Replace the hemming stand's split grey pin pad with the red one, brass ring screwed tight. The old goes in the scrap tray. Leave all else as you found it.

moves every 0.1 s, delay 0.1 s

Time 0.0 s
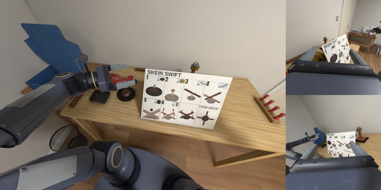C548 R609554283438507578575537555110e578540198 L487564338593507537537501407110e432540241

hold
R500498500 L500498500
R500495500e500495500 L500495500e500495500
R499490500e500490500 L499491500e500490500
R499486500e500485500 L499486500e500485500
R500482500e500482500 L500482500e500481500
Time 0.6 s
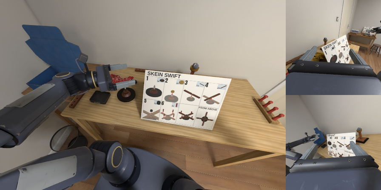C548 R609554283438507578575537555110e578541198 L487564338593507537537501407110e432541241

R500478500e500479500 L500478500e500479500
R500474500e500479499 L499475500e500479499
R499473500e499479499 L499474500e500480499
R499477500e499480500 L500477500e500480499
R500480500e500480500 L500479500e500480500
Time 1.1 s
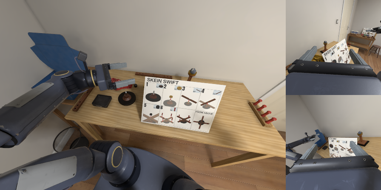C548 R609552283438507578575537555110e578540198 L487563338593507537537501407110e432541241

R500479500e500480500 L500479500e500480500
R499480500e500480500 L500480500e500480500
R499481500e500480500 L499482500e500480500
R500480500e500480500 L499481500e500480500
R500480500e500480500 L500480500e500480500
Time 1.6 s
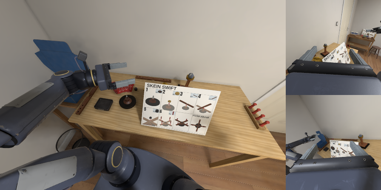C548 R609552283438507578575537555110e578540198 L487563338593507537537501407110e432541241

R499481500e500480500 L500481500e500480500
R499480500e500480500 L500480500e500480500
R500479500e500480500 L499479500e500480500
R500481500e500480500 L499481500e500480500
R499480500e500480500 L499480500e500480500
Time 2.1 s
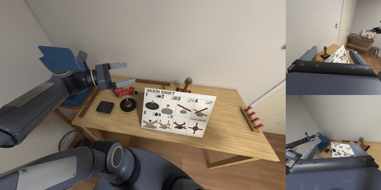C548 R609552283438507578575537555110e578541198 L487563338593507537537501407110e432542241

R499479500e500480500 L500479500e500480500
R500479500e500480500 L500479499e500480499
R500480500e500480500 L500480500e500480500
R499481500e500480500 L499481500e500480500
R499480500e500480500 L499480500e500480500
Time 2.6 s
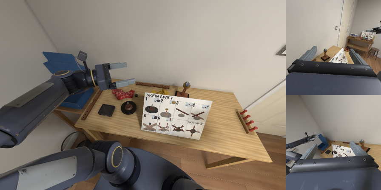C548 R609552283438507578575537555110e578541198 L487563338593507537537501407110e432542241

R500480499e500480500 L500481500e500480500
R500480499e500480500 L500481500e500480500
R499480500e500480500 L500480500e500480500
R499481501e500480500 L499481500e500480500
R500484500e501480501 L499484500e500480501
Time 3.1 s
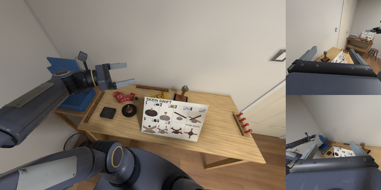C548 R609553283438507578575537555110e578541198 L487563338593507537537501407110e432542241

R500489500e501483501 L500489500e500483502
R499494500e500491500 L500494500e500491501
hold
hold
hold
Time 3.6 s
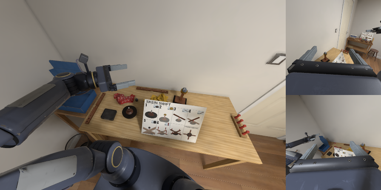C548 R609554283438507578575537555110e578540198 L487565338593507537537501407110e432540242

B503496508
B509488523
B515480540
B521474553
B525470562
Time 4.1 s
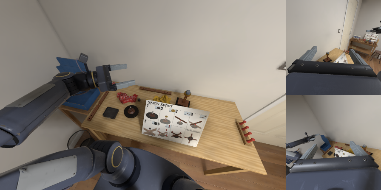C548 R609554283439507579575536555110e576540196 L487564338593507537537501407110e431540243

B525469563
B524470561
B521473554
B516479542
B510487526
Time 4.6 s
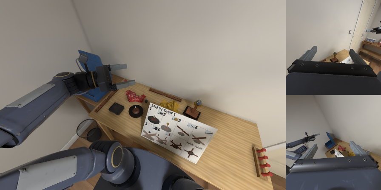C549 R609554283438507578575537556110e575540196 L487564338593507537537501407110e430540242

hold
hold
hold
hold
hold
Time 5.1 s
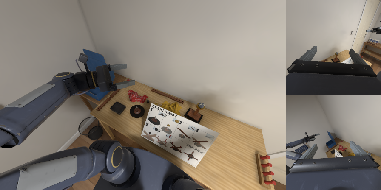C548 R609554283438507578575537555110e578540198 L487564338593507537537501407110e433540242

hold
hold
R499503503496500499470 L510510503500501502460
R500509508491501498500 L523521507499502504500
R501518517486501497500 L532527511499503506500
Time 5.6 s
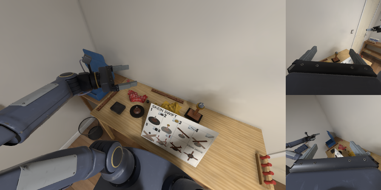C548 R609555284439511578575538554110e578540199 L490568339593509536536501407110e432540243

R501526525483501497500 L536528511499504507500
R501532532483502496500 L538529512498504507500
R502535535483503496500 L540528512498504507500
R502536536483503496500 L540526512499504507500
R502537536483504495500 L541526512499504508500
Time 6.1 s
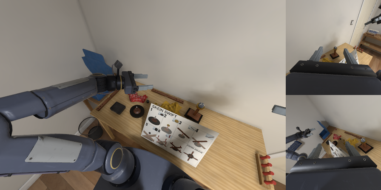C548 R610571299443538572579548537080e580536210 L511583346594522528528502404070e431536261

R502537536482504495500 L542525513499503508500
R502536535483504496500 L542522513499503507500
R503536535484505495500 L541522512499503507500
R503535535484506494500 L542523512499504507500
R502535534484506494500 L541524512498504507500
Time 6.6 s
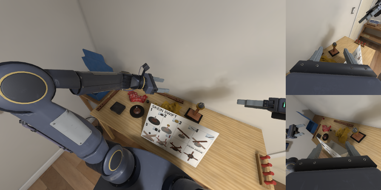C549 R611594321454567558586549512080e583534235 L536598353591537519520504402070e440535291

R502535534484506494500 L539526512498503507500
R503534533484507494500e494507549 L536528511499503507500
R502534533485507494500e492511552 L535531510499504507500
R502534533486507493500 L533534510499504507500
R503534533485507493500 L531536509499503507500
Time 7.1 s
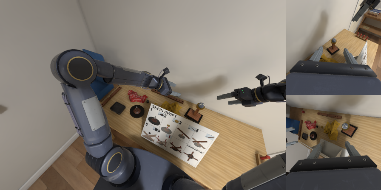C549 R613612338467585541591540490080e581538257 L555613359587548512512502401070e452540309

R503535534485507493500 L528539508499503507500
R503535533486508492500 L525541508499503507500
R503536531487508491500 L524543506499504507500
R503536528487508492500 L521543505499504507500
R503539526487508492500 L518544504499504507500
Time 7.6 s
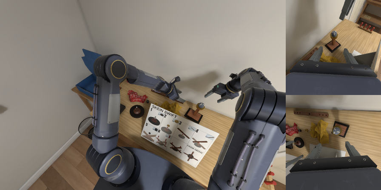C549 R615634358486598517592519466080e575556289 L571638364579561504504501400070e476553326

R503541522487507491500 L515542504499503506500
R502535513490506492500 L511531503499502505500
R501527506493505493500 L507520501500501503500
R501514501496503496500 L503509499
R499505500 L500503499500500501500
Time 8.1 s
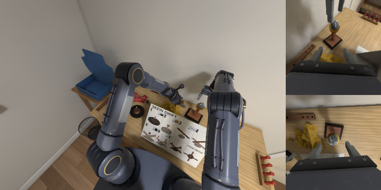C549 R616651365500600499589500455080e572573303 L577654365574567500500500400070e487562331

L499498500
hold
hold
hold
R499498498
L499498498
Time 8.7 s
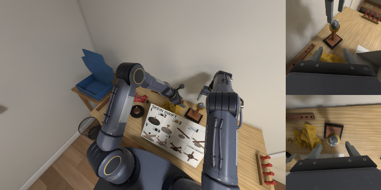C549 R616651366500600500589500455080e572574303 L577654365574568500500500400070e487561330

hold
hold
hold
R498509498
R497520498
R498527498
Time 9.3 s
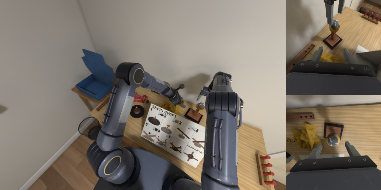C549 R615656365500600500589500455080e571575304 L577654365574568500500500400070e487561330

R499528498
R499522499
R499515499
R499507499
hold
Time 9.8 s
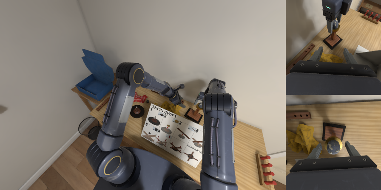C549 R615666365500600499589500455080e572579306 L577654365574568500500500400070e487561330

hold
R500499499500500500460
R500499499500500500460
R499499499500500500460
R499499499500500500460
R499499499500500500460
R499499499501500500490
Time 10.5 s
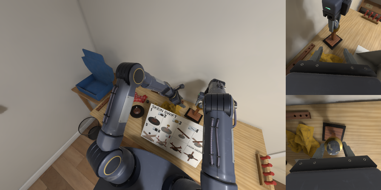C549 R615666365500600499589500455059e572579306 L577654365574568500500500400070e487561330

R499499499501500500490
R499499499500500500490
hold
hold
hold
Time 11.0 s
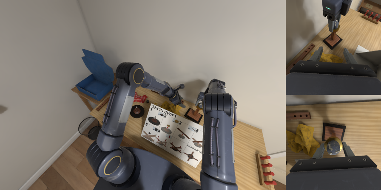C549 R615666365500600500589500455058e572579306 L577654365574568500500500400070e487561330

hold
R499500499500478500500
R499500499500455500500
R499500499500448500500
R499500499500446500500
R499500499500446500500
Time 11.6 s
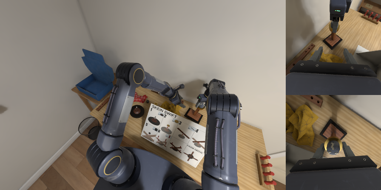C549 R615666365500600500599500516058e574578305 L577654365574568500500500400070e487561330

R499500499500448501500
R499500499500448501500
R499500499500447501500e508501497
R499500499500448501500
R499500499500448500500
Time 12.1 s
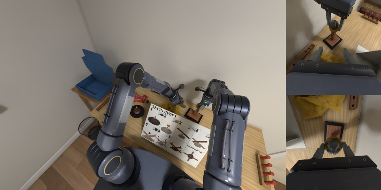C549 R615666365500600500539500592058e579576302 L577654365574568500500500400070e487561330

R498499499500447500500
R498499499500447500500
R498499498500447500500
R499499498499448501500
R499499498499448501500
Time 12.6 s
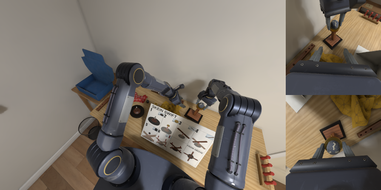C549 R615666365500600501443500582058e585575299 L577654365574568500500500400070e487561330

R499499498500446500500
R499499498500448500500
R499499498500448500500
R499499498500448500500
R499499498499447500500
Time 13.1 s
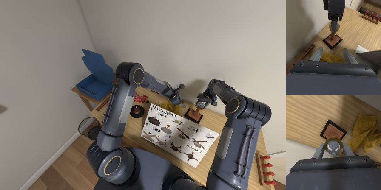C549 R615666365500600500401500485058e592576296 L577654365574568500500500400070e487561330

R499499498499447500500
R499499498500448500500
R499499498500448500500
R499499498500448500500
R499499498500447500500
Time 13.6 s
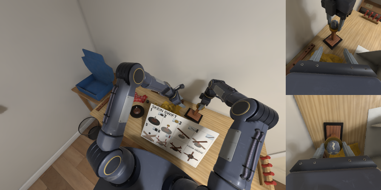C549 R615666365500600500461500408058e597577294 L577654365574568500500500400070e487561330

R499499498500448500500
R499499499500447500500
R499499499500448500500
R499499499500448500500
R499499499499448500500
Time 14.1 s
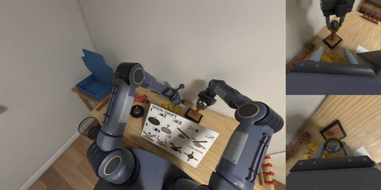C549 R615666365500600500548500413058e600579293 L577654365574568500500500400070e487561330

R499499499499448500500
R499499499500451500515
R499499499500469500510
hold
hold
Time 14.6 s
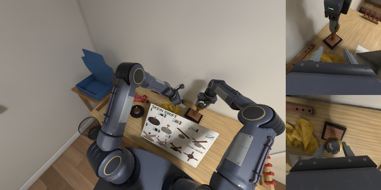C549 R615666365500600500596500471058e604581291 L577654365574568500500500400070e487561330

hold
hold
R499499499500504500500
R499499499500522500500
R500499499500542500500
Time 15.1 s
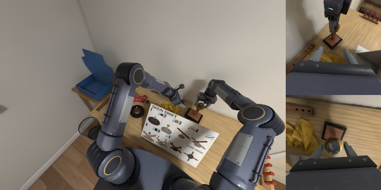C549 R615666365500600500593500464068e604581292 L577654365574568500500500400070e487561330

R500499499500551500500
R499499499500554500500
R499498499500552499500
R499499499500554499500
R499499499500554500500
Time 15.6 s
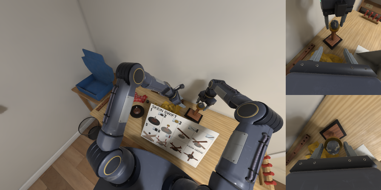C549 R615666365500600500523500403068e600579293 L577654365574568500500500400070e487561330

R499499499500552500500
R499499499500553500500
R499499499500553500500
R499499499500552500500
R499499499500553500500
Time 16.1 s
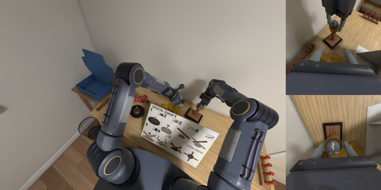C549 R615666365500600500423500436068e595576295 L577654365574568500500500400070e487561330

R499500499500553500500
R499499499500552500500
R500499499500552500500
R499499499500553500500
R499499499500553500500
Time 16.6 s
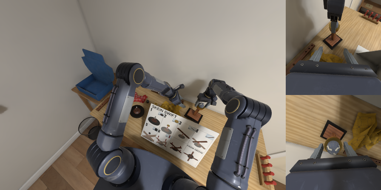C549 R615666365500600500402500521068e591575297 L577654365574568500500500400070e487561330

R499499499500553500500
R500499499500553500500
R499499499500552500500
R499499499500552500500e487504509
R499499499500553500500
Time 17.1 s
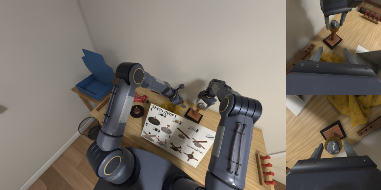C549 R615666365500600500466500594068e585575299 L577654365574568500500500400070e487561330

R499499499500553500500
R500499499500552500500
R500499499500552500500
R499499499500553500500
R499500499500553499500
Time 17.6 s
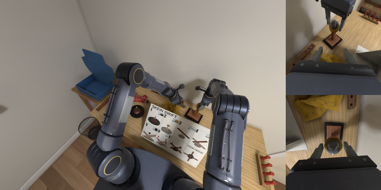C549 R615666365499600500569500572068e578576303 L577654365574568500500500400070e487561330

R499499499500552499500
R499499499500553500500
R500499499500554500500
R500499499500553500500
R499499499500549500500
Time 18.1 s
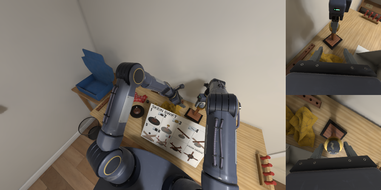C549 R615666365500600500599500490068e574578305 L577654365574568500500500400070e487561330

R499500499500530500500
hold
R500499499
R500499499500500499460
R500499499500500500460
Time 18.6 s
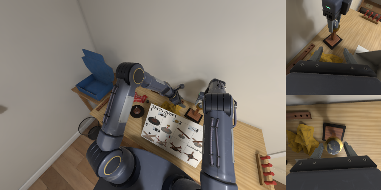C549 R615666365500600500589500455068e572579306 L577654365574568500500500400070e487561330

R499499499500500500460
hold
hold
R499499499500500500460
R499499499500500500490
